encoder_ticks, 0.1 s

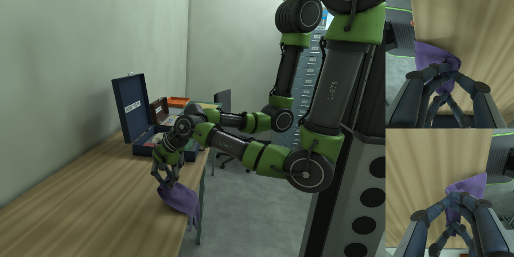R joints -28 -2 102 -16 -59 -148, 490 -27 912, 5 10 -99, -100 -1 -5, 0, tips 0 -4 145, 12 8 145, -12 6 147. L joints -24 -4 104 -15 -59 -150, 488 55 913, 5 -10 -99, 100 1 5, 0, tips 0 5 144, 12 -8 143, -12 -4 147. Torso joints 745. Base. Camera 291 768 1356, 14 -94 -31, -99 -16 5
1735,2024,3206,1863,1377,366,0,0,-4,145,12,8,145,-12,6,147,1774,2002,3230,1880,1379,338,0,0,5,144,12,-8,143,-12,-4,147,745,0,0,2048

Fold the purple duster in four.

1759,2072,3146,1882,1389,341,0,0,26,125,12,-13,134,-12,-19,133,1795,2053,3170,1896,1386,316,0,0,-23,125,12,8,135,-12,21,131,745,0,0,2048
